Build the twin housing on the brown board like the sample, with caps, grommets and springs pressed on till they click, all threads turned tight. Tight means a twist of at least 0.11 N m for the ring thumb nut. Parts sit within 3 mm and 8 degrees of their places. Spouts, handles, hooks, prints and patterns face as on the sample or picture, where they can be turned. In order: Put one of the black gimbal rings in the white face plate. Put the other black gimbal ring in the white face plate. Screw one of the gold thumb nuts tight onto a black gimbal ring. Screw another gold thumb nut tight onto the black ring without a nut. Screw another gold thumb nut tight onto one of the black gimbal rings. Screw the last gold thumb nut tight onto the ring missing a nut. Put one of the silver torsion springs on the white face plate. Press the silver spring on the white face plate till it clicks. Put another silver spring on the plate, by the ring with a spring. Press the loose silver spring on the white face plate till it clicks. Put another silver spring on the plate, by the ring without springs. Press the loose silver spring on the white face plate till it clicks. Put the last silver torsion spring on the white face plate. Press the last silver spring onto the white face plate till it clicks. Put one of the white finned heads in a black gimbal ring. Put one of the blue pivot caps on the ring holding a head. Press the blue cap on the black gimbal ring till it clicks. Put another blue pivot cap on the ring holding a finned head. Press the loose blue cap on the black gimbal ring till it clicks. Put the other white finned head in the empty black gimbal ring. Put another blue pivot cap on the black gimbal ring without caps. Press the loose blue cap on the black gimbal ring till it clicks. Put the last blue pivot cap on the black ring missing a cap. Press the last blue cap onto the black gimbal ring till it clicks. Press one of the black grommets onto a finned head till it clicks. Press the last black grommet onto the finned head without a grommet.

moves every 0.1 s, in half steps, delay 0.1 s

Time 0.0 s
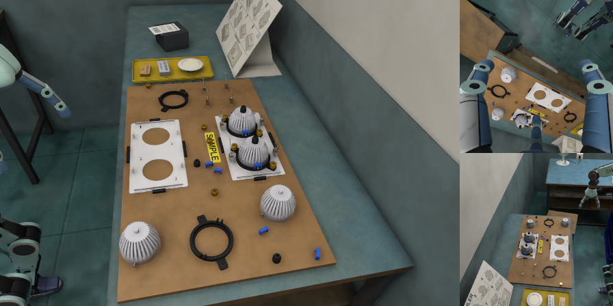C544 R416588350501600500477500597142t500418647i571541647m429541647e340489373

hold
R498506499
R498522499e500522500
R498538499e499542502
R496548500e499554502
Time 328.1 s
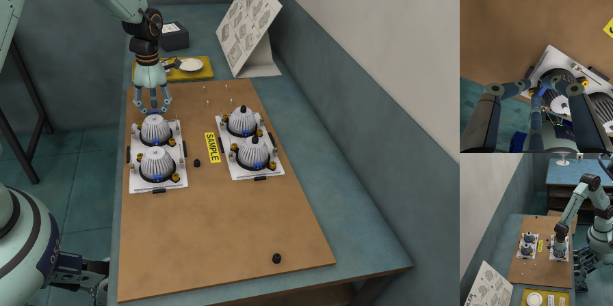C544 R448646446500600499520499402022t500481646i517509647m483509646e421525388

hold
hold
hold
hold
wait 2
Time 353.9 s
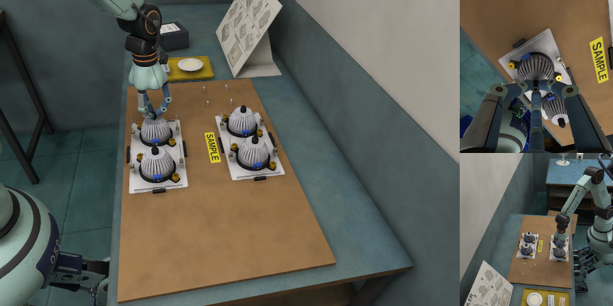C544 R451636431500600500568500426011t500486646i511506646m488507646e417517374

R500506500
R500506500
hold
hold
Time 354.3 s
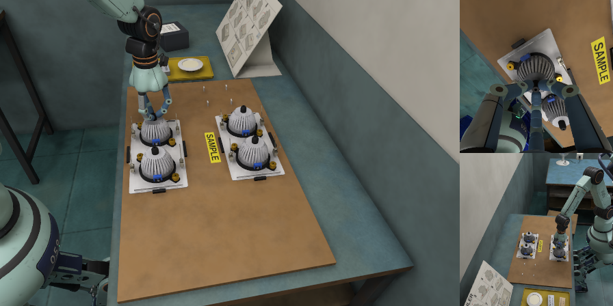C544 R451637431500600500568500426011t500486646i511506646m488507646e418518374

R500504500t500508497i489493494m511495495
R500506500t500522487i473484479m527485480
R500512500t500535474i460477457m541477458
R500520500t500539466i456475444m544475446
R500526500
R500532500i457476446
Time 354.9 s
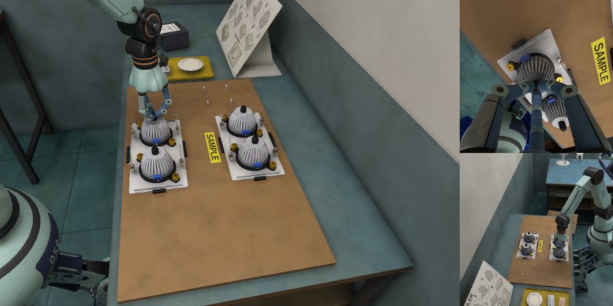C544 R451638431501600500568500426006t500489644i509505645m490507644e418518375

R500536500t500536468
R500540500t500536469
hold
R500538500
R500528500
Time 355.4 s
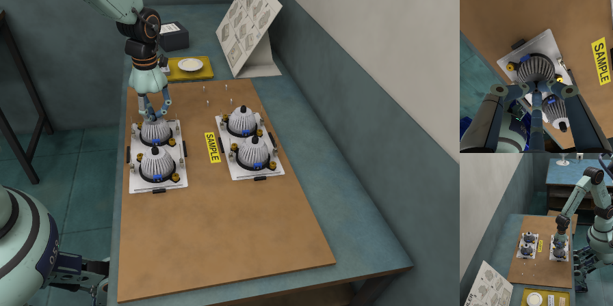C544 R451638431501600500568499426007t500489643i509506644m490507644e418518375

R500518500
R500512500
R500506500
hold
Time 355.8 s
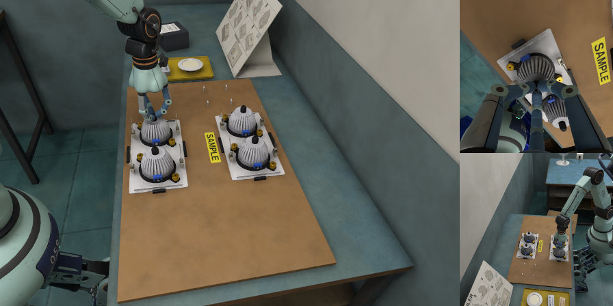C544 R451638431501600500568499427006t500490643i509505644m490507644e418518375

hold
Rt500528479i463479462m536478463
Rt500511494i485491490m515491491
Rt500499500i501500500m499500500
R500508500t500497500i502502500m498502500
Rt500496500i504502500m496502500
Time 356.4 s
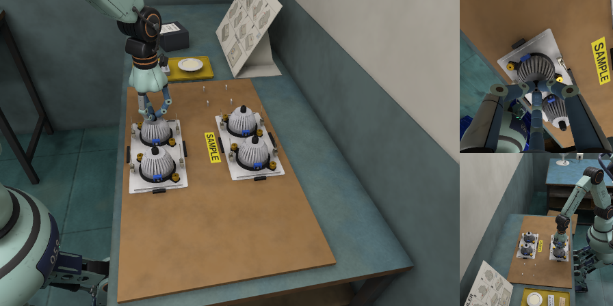C544 R451638431501600500568500426010t500488644i511506645m488508645e418518375

Rt500486502i513508501m488506501
Rt500482502i516509501m486507501
Rt500485502i513507501m489506501
Rt500496501i505503501m496502501
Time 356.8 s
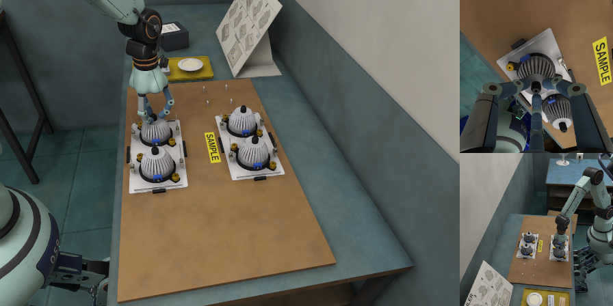C544 R451639431500600500568500426031t500476645i520512646m480512645e418518375

Ri500500501
hold
hold
hold
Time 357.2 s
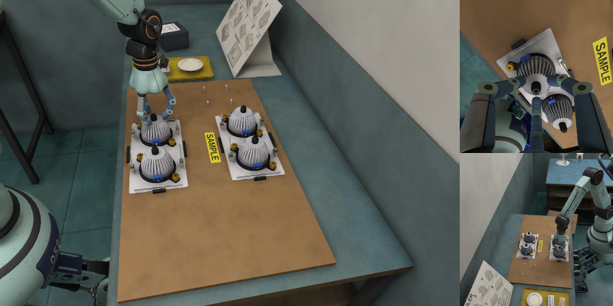C544 R451639431500600500568500426041t500472646i525514647m476514646e418518375

R500498500
R500496500
R500486500
R500470500
R500444500
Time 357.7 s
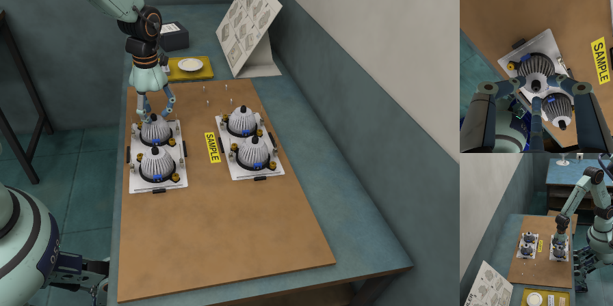C544 R451636431500600500568500426040t500472646i525514647m476514646e418518374

R502422501
R502412501
R500418500
R500438500
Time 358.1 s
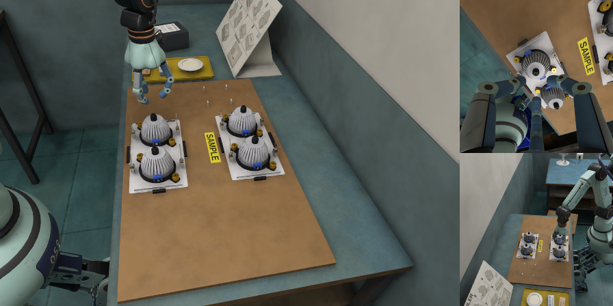C544 R451619431501600500568500427040t500472646i525514647m476514646e413514368

R500462500
R500482500
hold
R502500501
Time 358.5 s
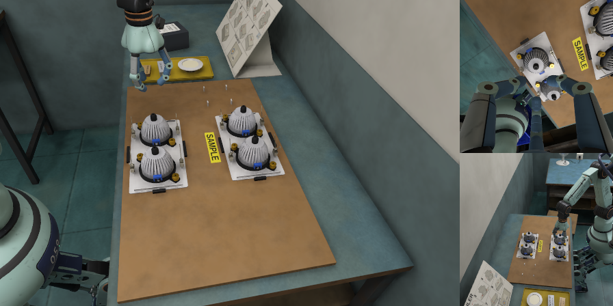C544 R451612431500600500568500426040t500472646i525514647m476514646e410512364

hold
R500500500
hold
hold
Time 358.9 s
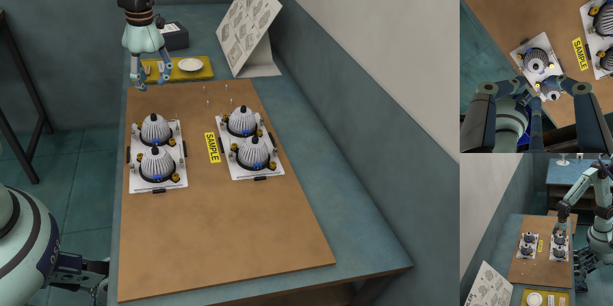C544 R451612431500600500568500426040t500472646i525514647m476514646e410512364

hold
hold
hold
hold
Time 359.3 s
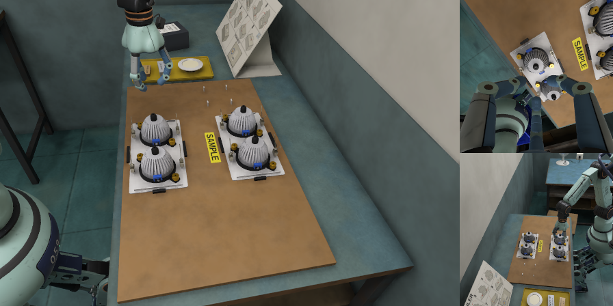C544 R451612431500600500568500426040t500472646i525514647m476514646e410512364

done
